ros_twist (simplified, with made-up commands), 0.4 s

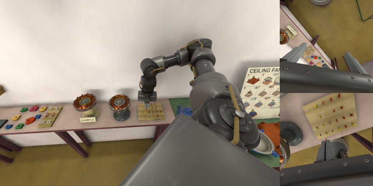R 396 -424 138, 1 0 -100, -76 -65 -1, 2. L 582 246 498, 0 0 -100, 0 100 0, 110. Base. Head -46 43. Camera 107 -60 693, 51 -53 -68, -72 -69 0

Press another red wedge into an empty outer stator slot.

right_twist: {linear: {x: 0.136, y: 0.121, z: 0.136}, angular: {x: 0.01, y: 0.01, z: -0.52}}
right_gripper: {position: 0.000}
left_twist: {linear: {x: 0.000, y: 0.000, z: 0.000}, angular: {x: 0.00, y: 0.00, z: 0.00}}
left_gripper: {position: 0.110}
cmd_vel: {linear: {x: 0.000, y: 0.000}, angular: {z: 0.000}}
head: {pan: 0.00, tilt: 0.00}
